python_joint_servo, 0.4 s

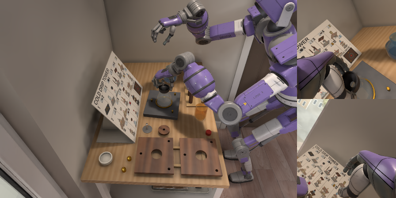R joints 94 21 -33 113 30 -88 32, 608 -41 350, 45 18 -88, 83 27 48, 41, tips 15 18 125, 24 74 125, 7 74 126, -10 40 66. L joints 79 20 -36 101 35 -90 21, 589 59 140, 0 -2 -100, -93 38 -1, 57, tips 15 -9 125, 24 -81 126, 6 -81 125, -10 -42 59. Torso joints 363. Base. Camera 581 892 827, 8 -73 -68, -100 -6 -5
right.servo_j([1.645, 0.365, -0.580, 1.964, 0.529, -1.536, 0.567])
right.gripper.move(0.041)
right.move_thumb(0.015, 0.018, 0.125)
right.move_index(0.024, 0.074, 0.125)
right.move_middle(0.007, 0.074, 0.126)
right.move_ring(-0.010, 0.040, 0.066)
left.servo_j([1.383, 0.350, -0.628, 1.763, 0.608, -1.577, 0.371])
left.gripper.move(0.057)
left.move_thumb(0.015, -0.009, 0.125)
left.move_index(0.024, -0.081, 0.126)
left.move_middle(0.006, -0.081, 0.125)
left.move_ring(-0.010, -0.042, 0.059)
torso.move(0.363)
base.move(0.000, 0.000, 0.000)

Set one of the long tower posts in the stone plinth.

right.servo_j([1.633, 0.370, -0.588, 2.002, 0.597, -1.572, 0.535])
right.gripper.move(0.032)
right.move_thumb(0.015, 0.024, 0.124)
right.move_index(0.024, 0.069, 0.124)
right.move_middle(0.007, 0.070, 0.124)
right.move_ring(-0.010, 0.040, 0.064)
left.servo_j([1.351, 0.425, -0.552, 1.892, 0.664, -1.586, 0.361])
left.gripper.move(0.073)
left.move_thumb(0.015, -0.003, 0.125)
left.move_index(0.024, -0.091, 0.126)
left.move_middle(0.006, -0.090, 0.125)
left.move_ring(-0.010, -0.041, 0.065)
